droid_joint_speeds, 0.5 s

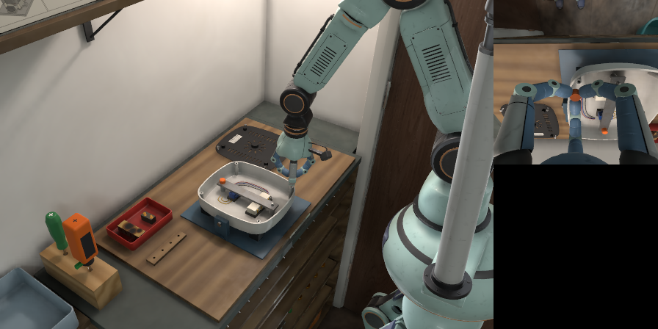R joints -10 17 130 -4 27 -46, 352 58 114, 1 -1 -100, 51 86 0, 12, tips 0 -14 132, 12 7 132, -13 6 132. Torso joints 299. Base. Camera -89 901 892, 45 -65 -61, -82 -57 0

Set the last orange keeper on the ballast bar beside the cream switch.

[-0.35, 0.16, -0.16, -0.07, 0.02, 0.42, 1.00, 0.000, 0.000, 0.000, 0.000, 0.000, 0.000, 0.000, 0.000, 0.000, 0.000, 0.000, 0.000, 0.000]
